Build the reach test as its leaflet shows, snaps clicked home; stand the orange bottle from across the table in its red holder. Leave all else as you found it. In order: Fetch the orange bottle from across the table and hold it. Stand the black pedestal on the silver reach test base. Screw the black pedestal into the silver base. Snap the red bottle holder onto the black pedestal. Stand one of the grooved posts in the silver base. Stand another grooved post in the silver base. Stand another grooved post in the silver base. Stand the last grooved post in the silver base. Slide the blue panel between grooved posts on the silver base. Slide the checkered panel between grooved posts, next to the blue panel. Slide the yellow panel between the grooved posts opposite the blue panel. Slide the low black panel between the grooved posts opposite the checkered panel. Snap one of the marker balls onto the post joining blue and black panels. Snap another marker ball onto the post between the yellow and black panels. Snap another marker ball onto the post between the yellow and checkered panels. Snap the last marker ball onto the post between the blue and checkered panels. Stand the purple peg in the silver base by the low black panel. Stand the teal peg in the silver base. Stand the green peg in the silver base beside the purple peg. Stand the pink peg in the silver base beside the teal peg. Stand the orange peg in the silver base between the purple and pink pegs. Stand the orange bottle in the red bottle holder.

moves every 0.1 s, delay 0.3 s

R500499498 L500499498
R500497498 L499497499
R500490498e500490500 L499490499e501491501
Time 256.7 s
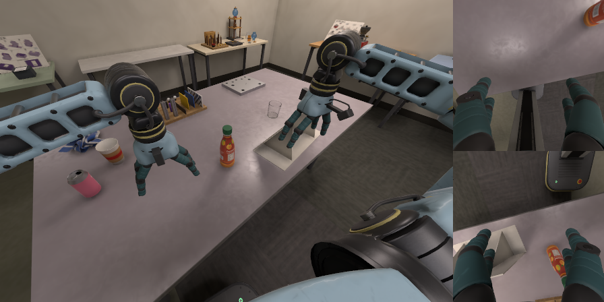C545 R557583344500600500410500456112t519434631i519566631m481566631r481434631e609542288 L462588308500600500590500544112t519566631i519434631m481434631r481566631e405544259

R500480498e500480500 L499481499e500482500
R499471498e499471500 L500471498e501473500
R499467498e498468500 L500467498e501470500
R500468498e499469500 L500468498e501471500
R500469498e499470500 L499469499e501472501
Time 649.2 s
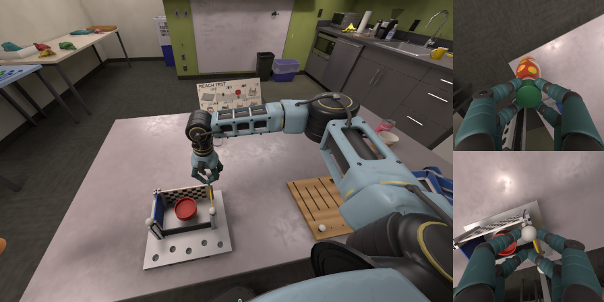C545 R482625333501600500599499485020t518483630i519519631m481505628r481493629e557557324 L347575274500600500528500596016t519516630i519484630m481487630r481512630e378545208

Li507536476m508528483r508471483
Li507536476m508528483r508471483
Li507536476m508528483r508471483
Li507536475m508528483r508471482
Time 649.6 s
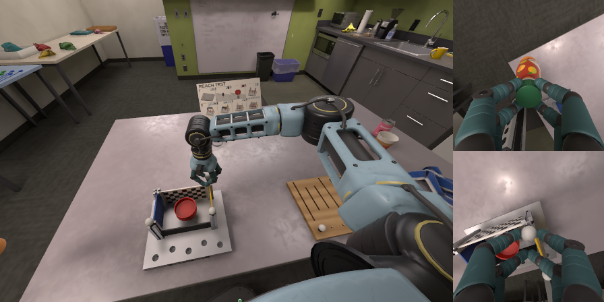C545 R481627333500600500599500483020t518483630i519519631m481505628r481493629e557558325 L346575274500600500528500596016t519516630i519484630m481487630r481512630e378546208

Li507536475m508528483r508471482
Li507536476m508528483r508471483
Li507536476m508528483r508471483
Li507536476m508528483r508471483
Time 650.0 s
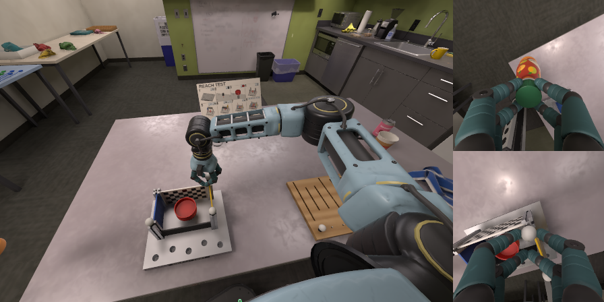C545 R481628333500600500599500484020t518483630i519519631m481505628r481493629e557558325 L346575274500600500528500596016t519516630i519484630m481487630r481512630e378546208

Li507536475m508528483r508471483
Li507536475m508528483r508471483
Li507536476m508528483r508471483
Li507536476m508528483r508471483
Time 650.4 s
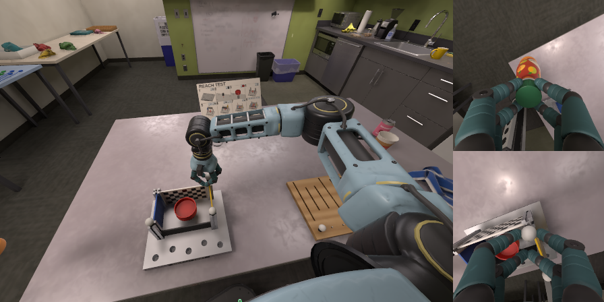C545 R481628333500600500599500484020t518483630i519519631m481505628r481493629e557558325 L346575274500600500528500596016t519516630i519484630m481487630r481512630e378546208

Li507536476m508528483r508471483
Li507536475m508528483r508471482
Li507536475m508528483r508471482
R502500500499500498500 Li507536476m508528483r508471483
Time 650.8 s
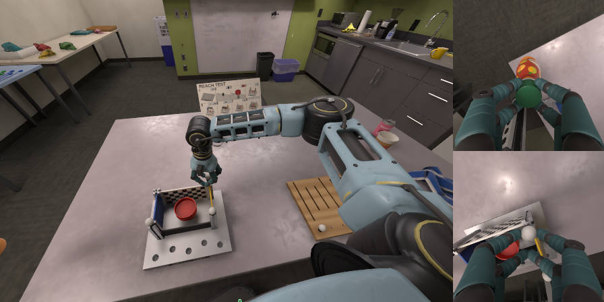C545 R481628333500600500599500484020t518483630i519519631m481505628r481493629e557558325 L346575274500600500528500596016t519516630i519484630m481487630r481512630e378545208

R501500501499500496500 Li507536476m508528483r508471483
R501502501499500495500 Li507536476m508528483r508471483
R501503500 Li507536475m508528483r508471483
R502505500 Li507536475m508528483r508471483
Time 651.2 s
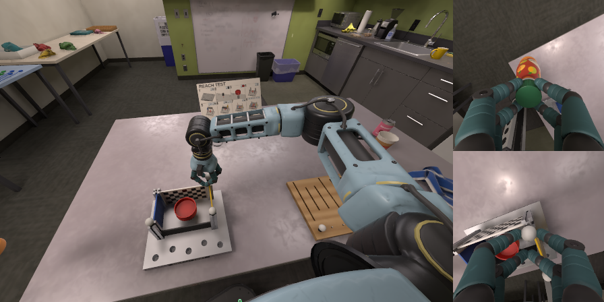C545 R481628333501600500599499484020t518483630i519519631m481505628r481493629e556558325 L346575274500600500528500596016t519516630i519484630m481487630r481512630e378545208

R502506499 Li507536476m508528483r508471483
R502506499 Li507536476m508528483r508471483
R502506499 Li507536476m508528483r508471483
R501506500 Li507536476m508528483r508471483
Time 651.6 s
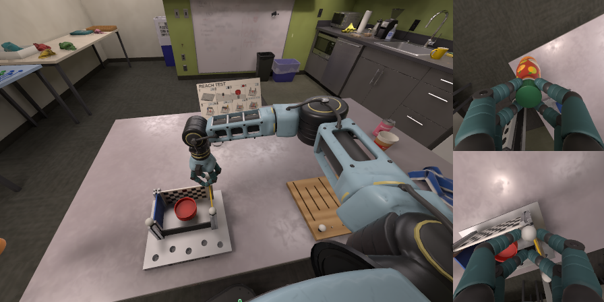C545 R481629334505600499599495484020t518483630i519519631m481505628r481493629e554559325 L346575274500600500528500596016t519516630i519484630m481487630r481512630e378546208

R501506500 Li507536475m508528483r508471482
R502505500 Li507536475m508528483r508471482
R502503499 Li507536476m508528483r508471483
Li507536476m508528483r508471483
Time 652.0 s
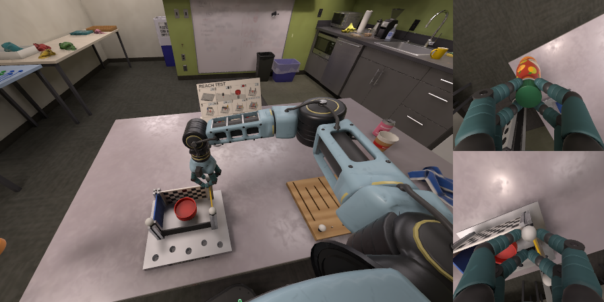C545 R481631334505600499599495484020t518483630i519519631m481505628r481493629e553559325 L346575274500600500528500596016t519516630i519484630m481487630r481512630e378545208

Li507536476m508528483r508471483
Li507536475m508528483r508471483
Li507536475m508528483r508471483
Ri500481492m500489495r500511495 Li507536476m508528483r508471483
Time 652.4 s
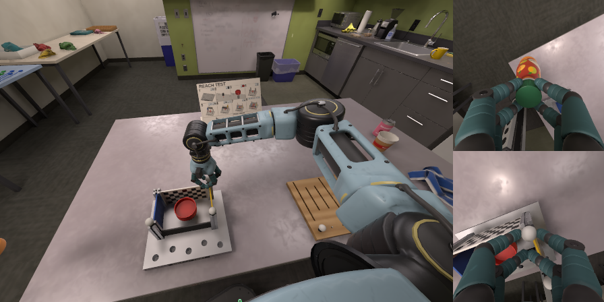C545 R481632334505600499599495484020t518483630i519519631m481505628r481493629e553560325 L346575274500600500528500596016t519516630i519484630m481487630r481512630e378545208

R502501499t500517493i500471485m500480488r500520488 Li507536476m508528483r508471483
R502503499t500521491i500466481m500475484r500525484 Li507536476m508528483r508471483
R502505499t500522490m500475483r500526483 Li507536476m508528483r508471483
R502506500i500467481 Li507536475m508528483r508471482
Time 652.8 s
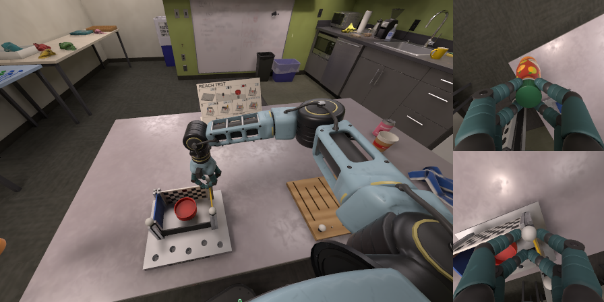C545 R481632334505600499599495484020t518483630i519519631m481505628r481493629e553560325 L346575274500600500528500596016t519516630i519484630m481487630r481512630e378545208

R502507500 Li507536475m508528483r508471482
R502509500t500521491 Li507536476m508528483r508471483
Li507536476m508528483r508471483
Li507536476m508528483r508471483
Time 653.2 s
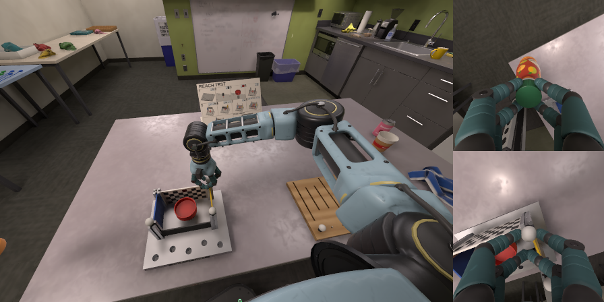C545 R481633334505600499599495484018t518484630i519518630m481503628r481493628e553560325 L346575274500600500528500596016t519516630i519484630m481487630r481512630e378546208

Li507536475m508528483r508471483
Li507536475m508528483r508471483
R502507499t500522490i500468483 Li507536476m508528483r508471483
Li507536476m508528483r508471483
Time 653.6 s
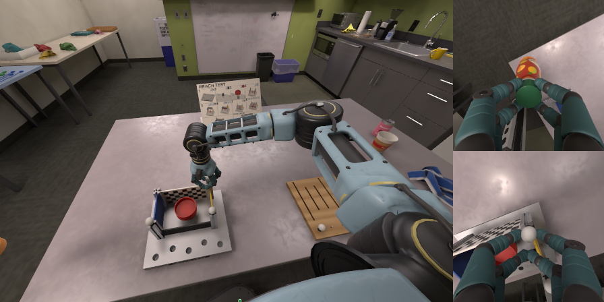C545 R481634334505600500599495483018t518484630i519518630m481503628r481493628e553561326 L346575274500600500528500596016t519516630i519484630m481487630r481512630e378546209

Rt500519492i500472486m500479486r500522486 Li507536476m508528483r508471483
Rt500508497i500487495m500491495r500510495 Li507536476m508528483r508471483
R503506500t500499500i500501500m500501500r500499500 Li507536475m508528483r508471482
R503505500t500497500i500502500m500503500r500497500 Li507536475m508528483r508471482
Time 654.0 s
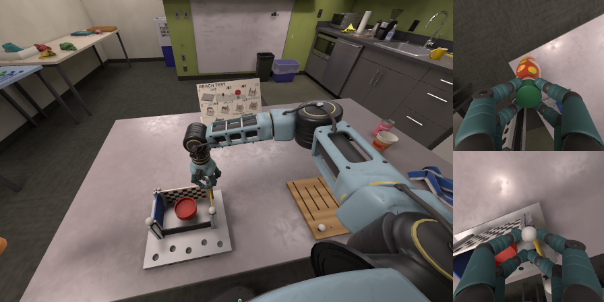C545 R481634334505600501599495483018t518484630i519518630m481503628r481493628e553561326 L346575274500600500528500596016t519516630i519484630m481487630r481512630e378546209

R502501500t500495500i500504500m500504500r500496500 Li507536476m508528483r508471483
R502491498500500503500t500491501i500508501m500515502r500487501 Li507536476m508528483r508471483
R503482498501500505500t500494501i500505501m500516502r500486502 Li507536476m508528483r508471483
R510473498501502505500i500501501m500514502 Li507536475m508528483r508471483
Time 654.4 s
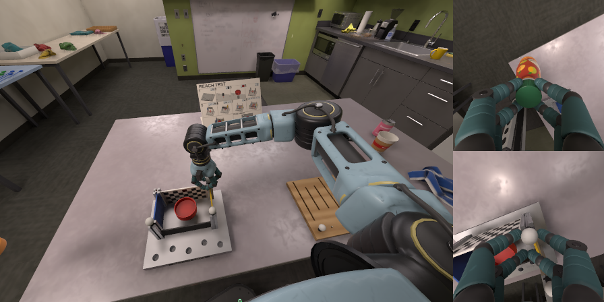C545 R481635334505600500599495484021t518483630i519520630m481506628r481491629e553561325 L346575274500600500528500596016t519516630i519484630m481487630r481512630e378545209

R519466499500505503500m500508501r500493501 Li507536475m508528483r508471482
R537468498500511502500i500499500 Li507536476m508528483r508471483
R554476497500517501500e551488490 Li507536476m508528483r508471483
R568487495500521500500e562492483 Li507536476m508528483r508471483e500500501
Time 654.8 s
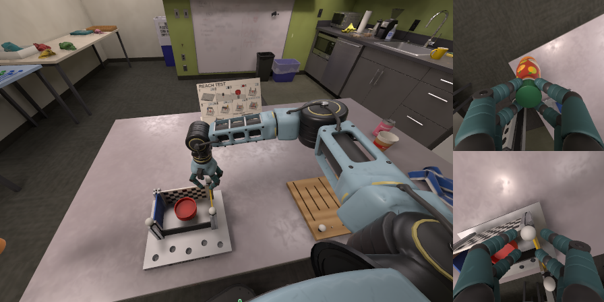C545 R482631334501600500599499483034t518475631i519526631m481520630r481479630e556560325 L346575274500600500528500596016t519516630i519484630m481487630r481512630e378546208

R574496492499523500500m500501500e565495477 Li507536475m508528483r508471483
R577505489499524499500e566503471 Li507536476m508528483r508471483
R577509487499525499500e565506464 Li507536476m508528483r508471483
R576513486499525499500 Li507536476m508528483r508471483
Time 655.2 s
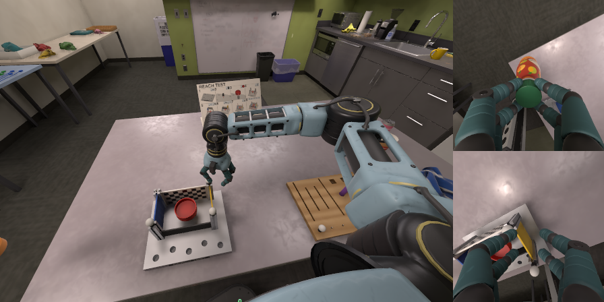C545 R495624333499600501595501469033t518475631i519525631m481524631r481475631e571557322 L347576274500600500528500596016t519516630i519484630m481487630r481512630e378546208

R576515483499525499500 Li507536475m508528483r508471482
R575516481499524499500 Li507536475m508528483r508471483
R575516479499524499500 Li507536476m508528483r508471483
R574516476499524499500 Li507536476m508528483r508471483
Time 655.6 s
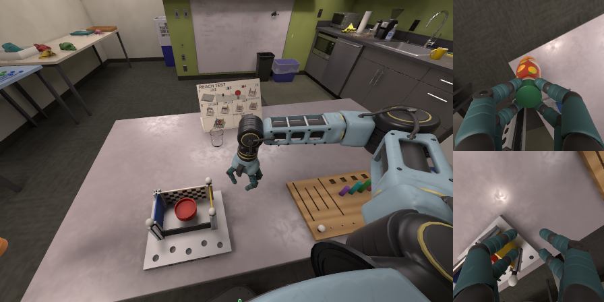C545 R517626330499600501584501446033t518475631i519525631m481525631r481475631e592558312 L346576274500600500528500596016t519516630i519484630m481487630r481512630e377547208

R573517474500524499500 Li507536476m508528483r508471483
R572517472500524499500e534502423 Li507536476m508528483r508471483
R571518471500524499500e527502420 Li507536475m508528483r508471483
R570520469499524499500 Li507536475m508528483r508471483
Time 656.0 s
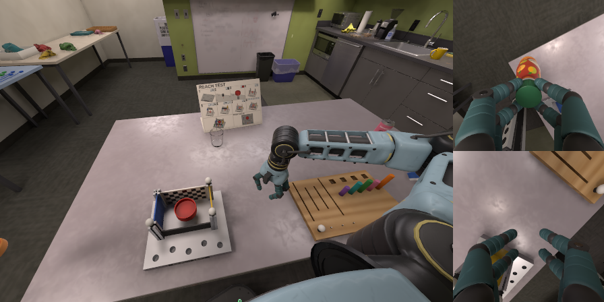C545 R542631324499600500565501424033t518475631i519525631m481525631r481475631e612560288 L346576274500600500528500596016t519516630i519484630m481487630r481512630e377547208

R568522468499524500500 Li507536476m508528483r508471483
R565526467499523499500 Li507536476m508528483r508471483
R560530467500522499500e500492441 Li507536476m508528483r508471483
R549534472500518499500e499495457 Li507536475m508528483r508471482
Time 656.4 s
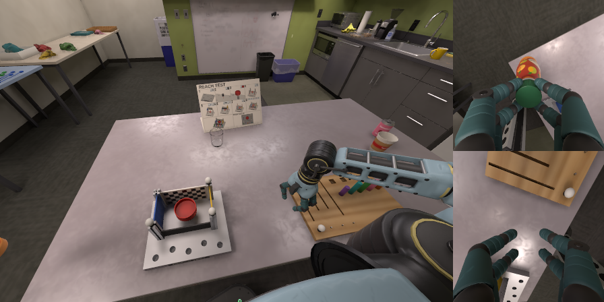C545 R561636317499600500547501412033t518475631i519525631m481525631r481475631e618561269 L346576274500600500528500596016t519516630i519484630m481487630r481512630e377546209

R537536478500513499500 Li507536475m508528483r508471482
R523533486 Li507536476m508528483r508471483
R513527492500504499500 Li507536476m508528483r508471483
R506518496 Li507536476m508528483r508471483
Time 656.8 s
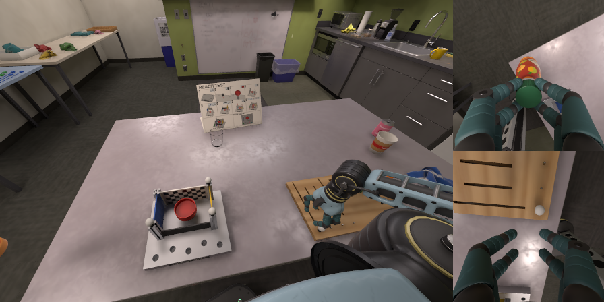C545 R580645308500600500525500403033t518475631i519525631m481525631r481475631e619558250 L346576274500600500528500596016t519516630i519484630m481487630r481512630e377546209

R502511498 Li507536475m508528483r508471483
R501506499 Li507536475m508528483r508471483
Li507536476m508528483r508471483
Li507536476m508528483r508471483
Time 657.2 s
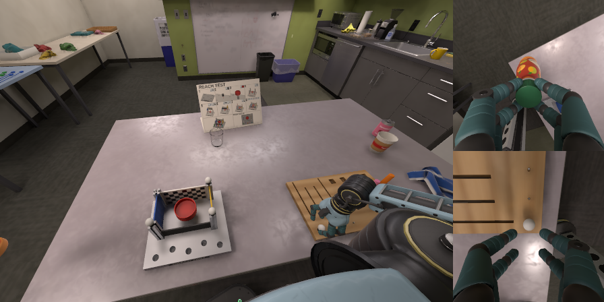C545 R585654304500600500519500402033t518475631i519525631m481525631r481475631e619558249 L346576274500600500528500596016t519516630i519484630m481487630r481512630e377546209

Li507536476m508528483r508471483
R501500499 Li507536475m508528483r508471482
Li507536475m508528483r508471482
Li507536476m508528483r508471483
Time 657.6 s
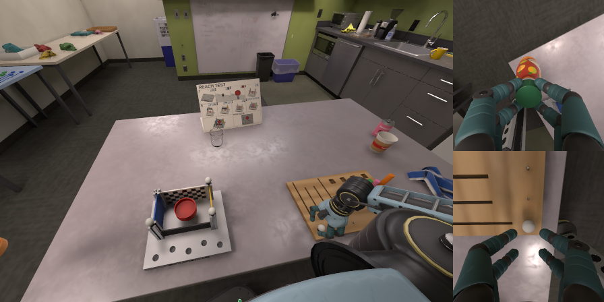C545 R585655304501600500518500402033t518475631i519525631m481525631r481475631e619559250 L346576274500600500528500596016t519516630i519484630m481487630r481512630e377546209

Li507536476m508528483r508471483
Li507536476m508528483r508471483
R500500499 Li507536475m508528483r508471483
Li507536475m508528483r508471483
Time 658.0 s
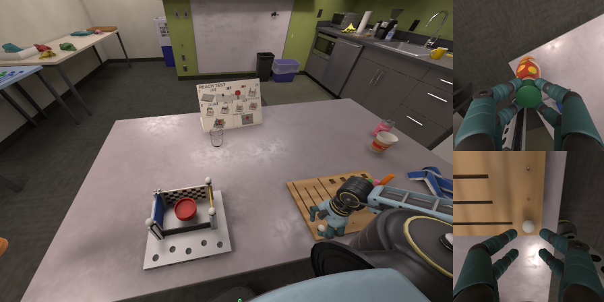C545 R585655304501600500518500402033t518475631i519525631m481525631r481475631e619559250 L346576274500600500528500596016t519516630i519484630m481487630r481512630e377546209

Li507536476m508528483r508471483
Li507536476m508528483r508471483
Li507536476m508528483r508471483
Li507536475m508528483r508471482
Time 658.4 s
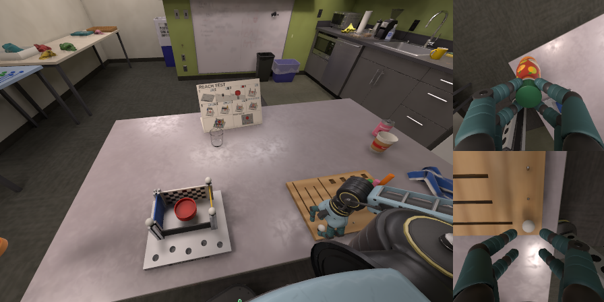C545 R585655304501600500518500402033t518475631i519525631m481525631r481475631e619559250 L346576274500600500528500596016t519516630i519484630m481487630r481512630e377546209

Li507536475m508528483r508471482
R501503499500500501500 Li507536476m508528483r508471483
R501508499 Li507536476m508528483r508471483
R502514499 Li507536476m508528483r508471483
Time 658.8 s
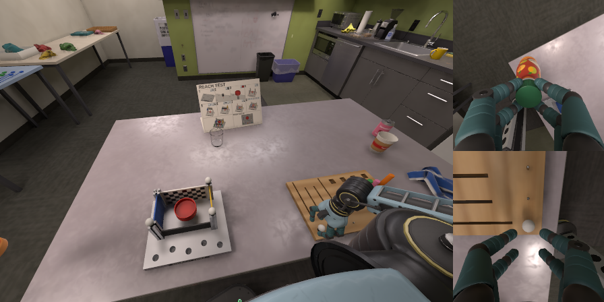C545 R585655304501600500518500402033t518475631i519525631m481525631r481475631e619559250 L346576274500600500528500596016t519516630i519484630m481487630r481512630e377546209

R502518499 Li507536475m508528483r508471483
R502519499 Li507536475m508528483r508471483
R501516499e501499516 Li507536476m508528483r508471483
R501511499e501497513 Li507536476m508528483r508471483
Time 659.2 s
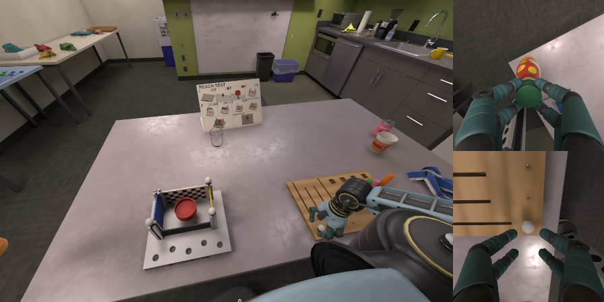C545 R585657304500600500518500402033t518475631i519525631m481525631r481475631e619559251 L346576274500600500528500596016t519516630i519484630m481487630r481512630e377546209

Re500497510 Li507536476m508528483r508471483
R501503499 Li507536476m508528483r508471483
Li507536475m508528483r508471482
Li507536475m508528483r508471482
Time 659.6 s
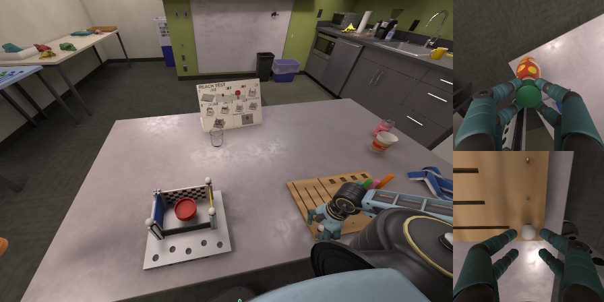C545 R585663304500600500518500402033t518475631i519525631m481525631r481475631e620559256 L346576274500600500528500596016t519516630i519484630m481487630r481512630e377546209

Li507536476m508528483r508471483
Li507536476m508528483r508471483
Rt500504500i500495500m500495500r500504500 Li507536476m508528483r508471483
Li507536476m508528483r508471483
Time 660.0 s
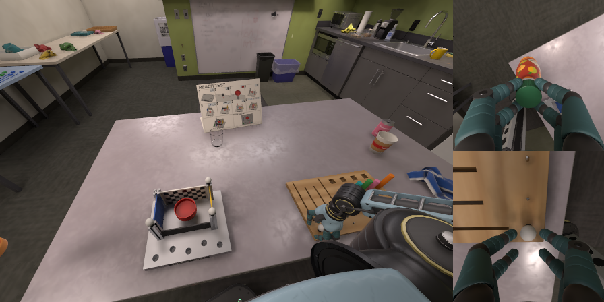C545 R585663304500600500518500402033t518475631i519525631m481525631r481475631e620559257 L346576274500600500528500596016t519516630i519484630m481487630r481512630e377546209

Rt500504500i500495500r500504500 Li507536475m508528483r508471483
Rt500504500i500495500m500495500r500504500 Li507536475m508528483r508471483
Rt500504500i500495500r500504500 Li507536476m508528483r508471483
Rt500499500i500501500m500496500r500504500 Li507536476m508528483r508471483
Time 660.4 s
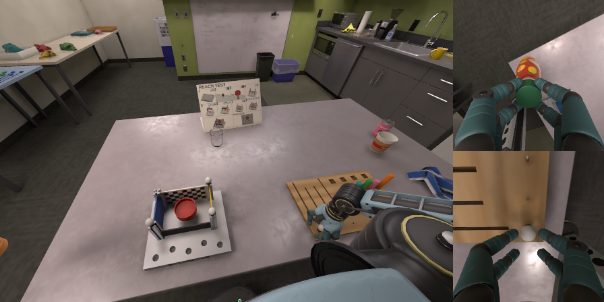C545 R585663304500600500518500402026t518479631i519521631m481521631r481478631e620559257 L346576274500600500528500596016t519516630i519484630m481487630r481512630e377546209

Ri500501500m500496500r500504500 Li507536476m508528483r508471483
Rm500496500r500504500 Li507536475m508528483r508471482
Rm500496500r500504500 Li507536475m508528483r508471482
Rm500496500r500504500 Li507536476m508528483r508471483
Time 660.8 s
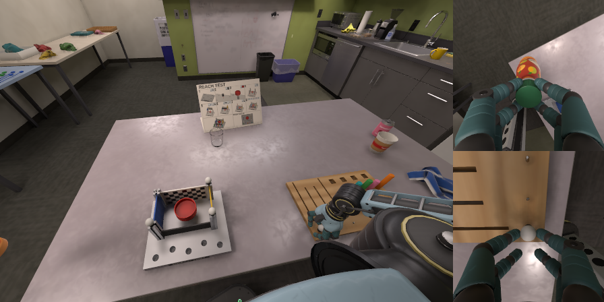C545 R585663304500600500518500402023t518480631i519519631m481517631r481482631e620559257 L346576274500600500528500596016t519516630i519484630m481487630r481512630e377546209

Rm500496500r500504500 Li507536476m508528483r508471483
Rt500501500i500497499m500499500r500501500 Li507536476m508528483r508471483
Rt500505499i500490497m500493497r500507497 Li507536475m508528483r508471483
Rt500504500i500495500m500499500r500502500 Li507536475m508528483r508471483
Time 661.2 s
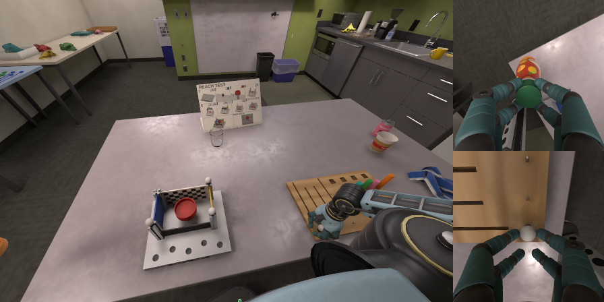C545 R585663304500600500518500402025t518479631i519520631m481512631r481487631e620559256 L346576274500600500528500596016t519516630i519484630m481487630r481512630e377546209

Rt500501500i500498500m500498500r500502500 Li507536476m508528483r508471483
Rt500505498i500492497m500494498r500506498 Li507536476m508528483r508471483
Rt500509496i500484493m500487494r500512494 Li507536476m508528483r508471483
Rt500510497m500488494r500512494 Li507536475m508528483r508471482
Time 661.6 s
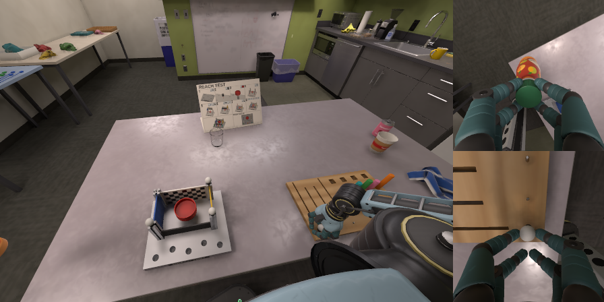C545 R585663304500600500518500402022t518480631i519518631m481508630r481492629e620559257 L346576274500600500528500596016t519516630i519484630m481487630r481512630e377546209

R500496500t500510497i500484494m500488494r500511495 Li507536475m508528483r508471482
R500488500r500511495 Li507536476m508528483r508471483
R498477501 Li507536476m508528483r508471483
R494465503500499500500 Li507536476m508528483r508471483
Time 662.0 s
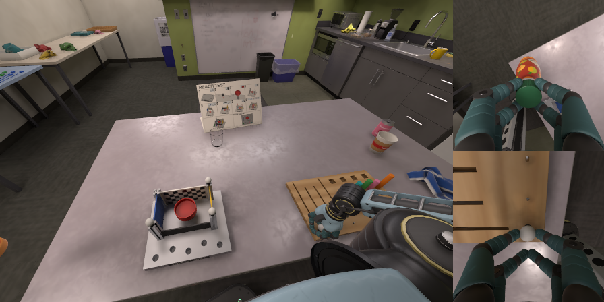C545 R585663304500600500518500402020t518481630i519517631m481505629r481494629e620559257 L346576274500600500528500596016t519516630i519484630m481487630r481512630e377546209

R488456507500497500500 Li507536475m508528483r508471483
R476450514500494500500e500498497 Li507536475m508528483r508471483
R464450520500492500500e501505512 Li507536476m508528483r508471483
R453454526500489500500 Li507536476m508528483r508471483
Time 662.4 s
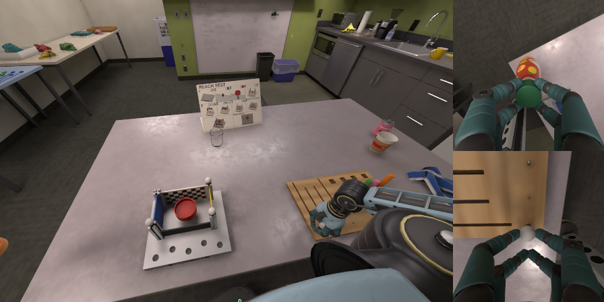C545 R584656305500600500519500402020t518481630i519517631m481505629r481494629e619556252 L346576274500600500528500596016t519516630i519484630m481487630r481512630e377546209

R446461528500488500500 Li507536476m508528483r508471483
R440467530500487500500 Li507536475m508528483r508471482
R436473530500487501500 Li507536475m508528483r508471482
R434477528500486501500 Li507536476m508528483r508471483
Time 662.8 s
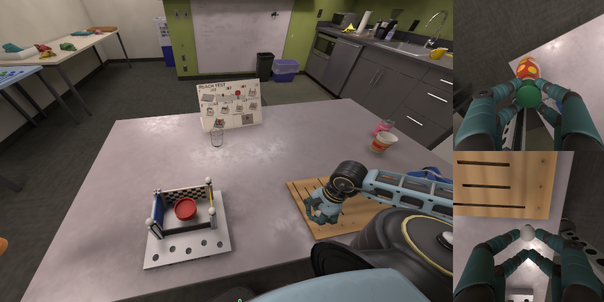C545 R575643310500600500525500403020t518481630i519517631m481505629r481494629e620557255 L346576274500600500528500596016t519516630i519484630m481487630r481512630e377546209

R432480527500486501500 Li507536476m508528483r508471483
R431482524500486500500 Li507536476m508528483r508471483
R429484522500486501500 Li507536475m508528483r508471483
R428484520501486501500 Li507536475m508528483r508471483
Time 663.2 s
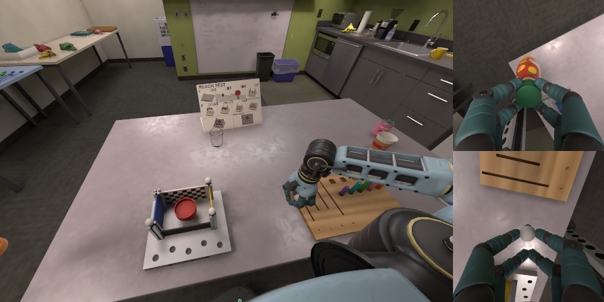C545 R556634319500600500539500408020t518481630i519517631m481505629r481494629e617560276 L346576274500600500528500596016t519516630i519484630m481487630r481512630e377546209

R428484518501486501500e446495562 Li507536476m508528483r508471483
R428484515501486501500e441494556 Li507536476m508528483r508471483
R427484513501486501500e437492549 Li507536476m508528483r508471483
R427484510501486501500e435491542 Li507536476m508528483r508471483
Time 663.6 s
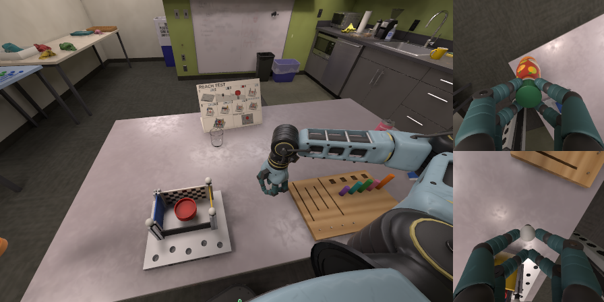C545 R535629327501600499552499415020t518481630i519517631m481505629r481494629e605560299 L346576274500600500528500596016t519516630i519484630m481487630r481512630e377546208

R427484508501486501500e432494536 Li507536475m508528483r508471482
R427484506500486501500e432493529 Li507536475m508528483r508471482
R426484504500485501500 Li507536476m508528483r508471483
R426485501500486501500 Li507536476m508528483r508471483
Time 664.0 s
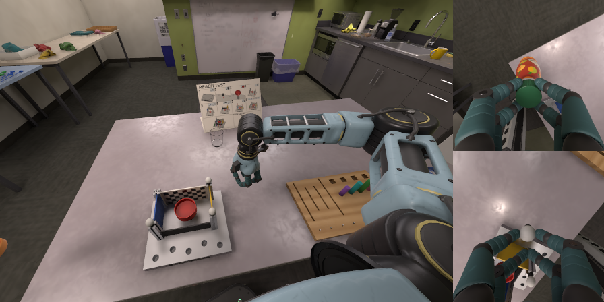C545 R512624331501600500564499423020t518481630i519517631m481505629r481494629e586558315 L346576274500600500528500596016t519516630i519484630m481487630r481512630e377546208

R426485498501486501500 Li507536476m508528483r508471483
R427485496501486502500 Li507536475m508528483r508471483
R427486494501486502500 Li507536475m508528483r508471483
R427487492501486502500 Li507536476m508528483r508471483
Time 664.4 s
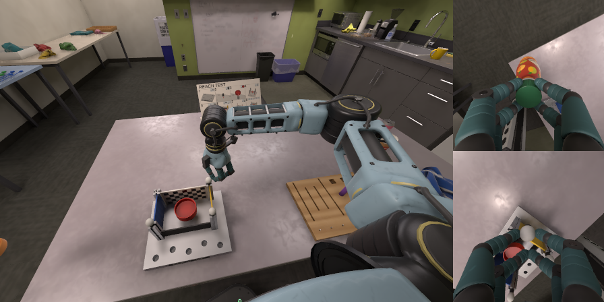C545 R486619333501600499576499435020t518481630i519517631m481505629r481494629e559556324 L346576274500600500528500596016t519516630i519484630m481487630r481512630e377546208

R427490490501486501500 Li507536476m508528483r508471483
R427494487501485501500 Li507536476m508528483r508471483
R429500486501486501500 Li507536476m508528483r508471483
R433510485501486501500 Li507536475m508528483r508471482
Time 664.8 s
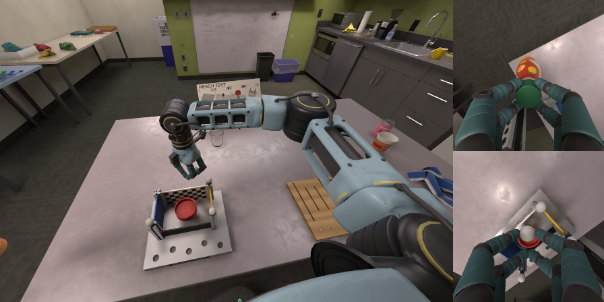C545 R466615331501600499584499446020t518481630i519517631m481505629r481494629e542555324 L346576274500600500528500596016t519516630i519484630m481487630r481512630e378546208

R442521486501488502500 Li507536475m508528483r508471482
R458531489501491502500 Li507536476m508528483r508471483
R475535493 Li507536476m508528483r508471483
R489532497 Li507536476m508528483r508471483
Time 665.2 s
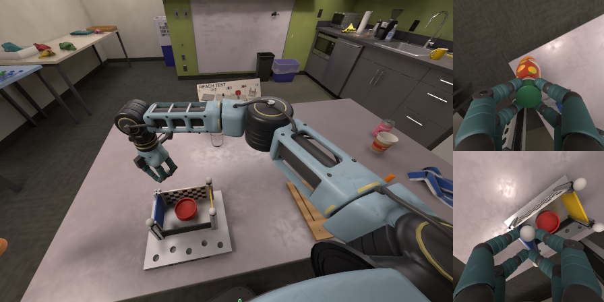C545 R441615327501600499592498461020t518481630i519517631m481505629r481494629e514557314 L347576274500600500528500596016t519516630i519484630m481487630r481512630e378546208

R497524500 Li507536476m508528483r508471483
R501516500 Li507536476m508528483r508471483
R502509500 Li507536475m508528483r508471483
Li507536475m508528483r508471483
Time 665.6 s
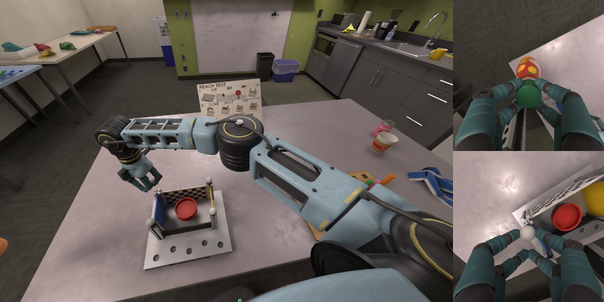C545 R432624324501600499594499466020t518481630i519517631m481505629r481494629e507561308 L347576274500600500528500596016t519516630i519484630m481487630r481512630e378546208

Li507536476m508528483r508471483
Li507536476m508528483r508471483
Li507536476m508528483r508471483
Li507536475m508528483r508471482
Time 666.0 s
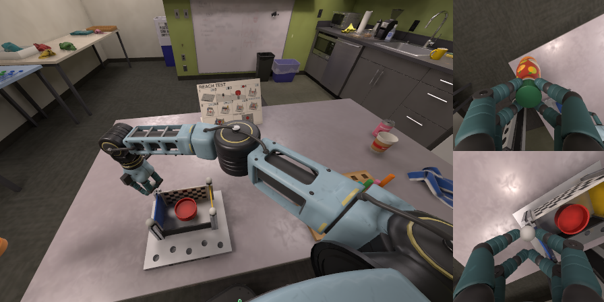C545 R432628324500600500594500466020t518481630i519517631m481505629r481494629e507564308 L347576274500600500528500596016t519516630i519484630m481487630r481512630e378546208

Li507536475m508528483r508471482
Li507536476m508528483r508471483
Li507536476m508528483r508471483
R503498499 Li507536476m508528483r508471483
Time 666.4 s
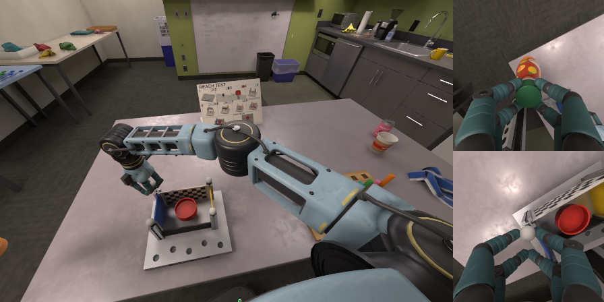C545 R432628325500600500594500466020t518481630i519517631m481505629r481494629e507564308 L347576274500600500528500596016t519516630i519484630m481487630r481512630e378546208

R504498499 Li507536475m508528483r508471483
Li507536475m508528483r508471483
Li507536476m508528483r508471483
Li507536476m508528483r508471483
